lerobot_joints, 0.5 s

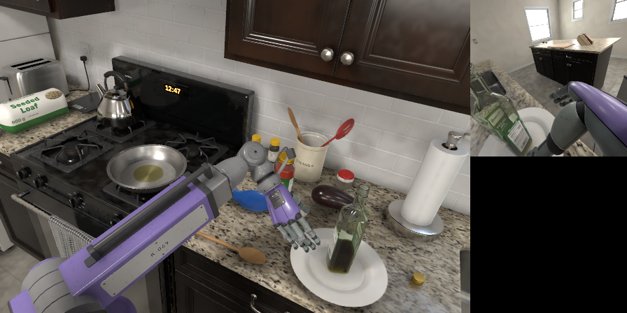R joints 65 108 36 125 96 -46, 117 -569 1091, -16 -70 -69, -97 24 -3, 93, tips 15 -10 122, 21 103 119, 4 105 123, -13 106 120, -28 102 98. Torso joints 568. Camera -406 -184 1683, 80 -26 -55, -27 -96 6
{"j1.pos": 64.8, "j2.pos": 107.5, "j3.pos": 35.7, "j4.pos": 124.6, "j5.pos": 95.9, "j6.pos": -46.2, "grip.pos": 100, "thumb_x.pos": 15.2, "thumb_y.pos": -10.3, "thumb_z.pos": 121.8, "index_x.pos": 21.3, "index_y.pos": 103.3, "index_z.pos": 119.1, "middle_x.pos": 4.1, "middle_y.pos": 104.9, "middle_z.pos": 122.9, "ring_x.pos": -12.8, "ring_y.pos": 105.7, "ring_z.pos": 119.6, "little_x.pos": -28.0, "little_y.pos": 101.8, "little_z.pos": 98.2, "t1.pos": 567.7}

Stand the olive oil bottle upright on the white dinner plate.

{"done": true}
